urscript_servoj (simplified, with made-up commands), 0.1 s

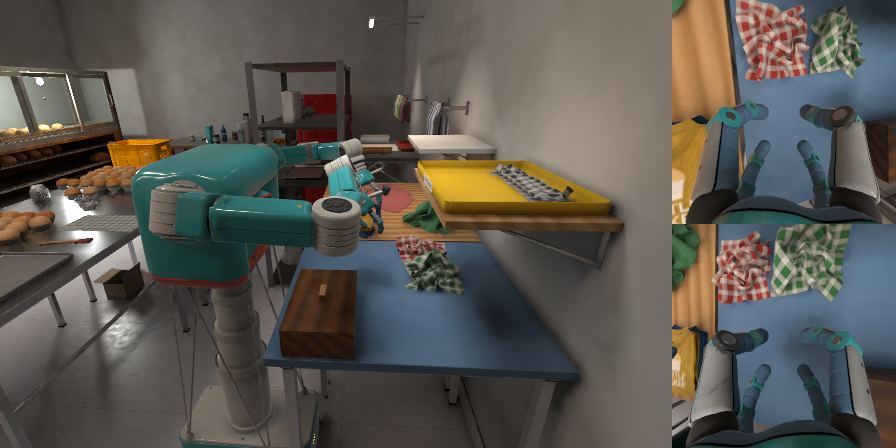R joints 86 20 -65 104 -120 85 53, 434 75 169, 40 28 -87, -60 -63 -49, 50, tips 0 -31 123, 32 0 123, 0 32 123, -31 0 123. L joints 40 79 -27 127 -99 72 10, 437 294 166, 40 -29 -87, 60 -63 49, 50, tips 0 32 123, 31 0 123, 0 -32 123, -32 0 123. Torso joints 407. Base. Camera 427 -879 567, -10 92 -38, 100 10 -2
right: servoj([1.4965, 0.3553, -1.1395, 1.8069, -2.0923, 1.4776, 0.9245])
right: rq_move(155)
right: set_thumb([0.000, -0.031, 0.123])
right: set_index([0.032, 0.000, 0.123])
right: set_middle([0.000, 0.032, 0.123])
right: set_ring([-0.031, 0.000, 0.123])
left: servoj([0.6920, 1.3758, -0.4738, 2.2181, -1.7248, 1.2597, 0.1727])
left: rq_move(154)
left: set_thumb([0.000, 0.032, 0.123])
left: set_index([0.031, 0.000, 0.123])
left: set_middle([0.000, -0.032, 0.123])
left: set_ring([-0.032, 0.000, 0.123])
set_torso([0.407])
set_base([0.000, 0.000, 0.0000])

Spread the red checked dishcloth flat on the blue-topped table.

right: servoj([1.4781, 0.3221, -1.1587, 1.7326, -2.1328, 1.4178, 0.8967])
right: set_thumb([0.000, -0.032, 0.123])
right: set_middle([0.000, 0.031, 0.123])
left: servoj([0.6908, 1.3373, -0.5031, 2.1626, -1.7466, 1.2479, 0.1320])
left: rq_move(153)
set_base([0.000, 0.000, -0.0004])
